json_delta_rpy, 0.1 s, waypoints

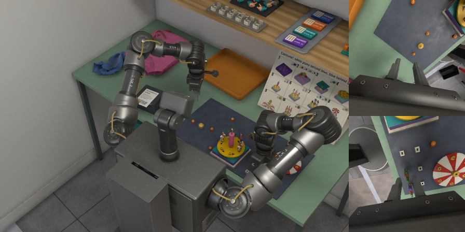R 419 -172 85, 0 0 -100, 100 -8 0, 28. L 571 264 158, 0 0 -100, -92 -39 0, 34. Base. Camera -653 -635 1566, 53 46 -71, 61 -79 -5

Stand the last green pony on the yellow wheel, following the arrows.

{"right": {"position": {"x": -0.6, "y": 0.0, "z": -9.4}, "rotation": {"roll": -0.1, "pitch": 0.0, "yaw": -0.5}}, "left": {"position": {"x": 0.2, "y": 0.2, "z": 0.2}, "rotation": {"roll": 0.0, "pitch": -0.1, "yaw": -0.1}}}
